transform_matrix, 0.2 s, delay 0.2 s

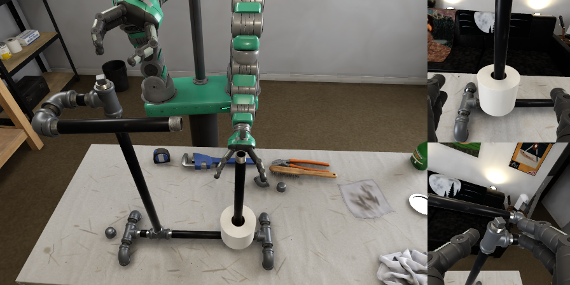R 742 -133 684, 87 -36 -34, -22 -89 39, 48, tips 0 -33 146, 12 32 147, -12 32 147. L 696 126 223, 92 -13 -38, -14 -99 0, 126, tips 0 75 146, 12 -74 147, -12 -74 147. Camera 1261 41 925, -72 1 -70, 4 100 -4
right matrix: 0.441 -0.216 0.871 0.742 0.269 -0.894 -0.358 -0.133 0.856 0.392 -0.336 0.684; gripper: 0.048; thumb: 0.000 -0.033 0.146; index: 0.012 0.032 0.147; middle: -0.012 0.032 0.147
left matrix: 0.373 -0.140 0.917 0.696 -0.054 -0.990 -0.129 0.126 0.926 -0.002 -0.377 0.223; gripper: 0.126; thumb: 0.000 0.075 0.146; index: 0.012 -0.074 0.147; middle: -0.012 -0.074 0.147

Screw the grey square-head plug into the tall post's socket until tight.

right matrix: 0.448 -0.213 0.868 0.683 0.266 -0.896 -0.357 -0.110 0.854 0.390 -0.345 0.694; gripper: 0.050; thumb: 0.000 -0.034 0.145; index: 0.012 0.033 0.146; middle: -0.012 0.033 0.147
left middle: -0.012 -0.073 0.147
